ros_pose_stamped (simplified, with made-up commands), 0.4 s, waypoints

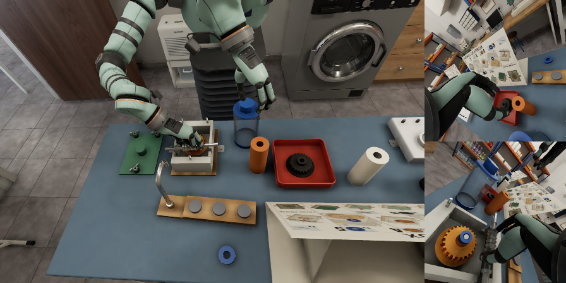R 567 -115 83, 0 11 -99, 35 93 10, 31, tips 13 10 105, 12 69 105, 5 38 53. L 578 51 252, 0 0 -100, -73 -68 0, 37, tips 12 -15 105, 18 -64 105, 3 -64 105. Base. Camera 940 7 601, -59 -9 -80, -2 99 -10
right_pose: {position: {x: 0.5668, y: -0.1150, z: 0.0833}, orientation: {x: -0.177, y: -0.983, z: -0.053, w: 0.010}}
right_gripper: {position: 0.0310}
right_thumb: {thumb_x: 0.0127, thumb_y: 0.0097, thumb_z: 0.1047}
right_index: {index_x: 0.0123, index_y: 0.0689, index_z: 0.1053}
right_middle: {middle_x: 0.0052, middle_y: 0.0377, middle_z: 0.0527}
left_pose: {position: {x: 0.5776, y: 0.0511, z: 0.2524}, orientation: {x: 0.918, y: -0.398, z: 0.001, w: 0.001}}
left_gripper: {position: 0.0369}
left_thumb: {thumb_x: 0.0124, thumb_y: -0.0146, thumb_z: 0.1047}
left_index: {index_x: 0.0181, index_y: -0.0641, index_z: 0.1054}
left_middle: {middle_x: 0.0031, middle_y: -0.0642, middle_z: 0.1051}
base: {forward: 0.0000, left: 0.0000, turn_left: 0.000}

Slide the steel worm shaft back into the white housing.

right_pose: {position: {x: 0.5665, y: -0.1148, z: 0.0693}, orientation: {x: -0.178, y: -0.982, z: -0.060, w: 0.010}}
right_gripper: {position: 0.0161}
right_thumb: {thumb_x: 0.0130, thumb_y: 0.0215, thumb_z: 0.1037}
right_index: {index_x: 0.0134, index_y: 0.0581, index_z: 0.1044}
right_middle: {middle_x: 0.0052, middle_y: 0.0378, middle_z: 0.0527}
left_pose: {position: {x: 0.5774, y: 0.0511, z: 0.2526}, orientation: {x: 0.918, y: -0.398, z: 0.001, w: 0.001}}
left_gripper: {position: 0.0371}
left_thumb: {thumb_x: 0.0125, thumb_y: -0.0144, thumb_z: 0.1047}
left_middle: {middle_x: 0.0032, middle_y: -0.0648, middle_z: 0.1051}
base: {forward: -0.0001, left: -0.0001, turn_left: 0.000}
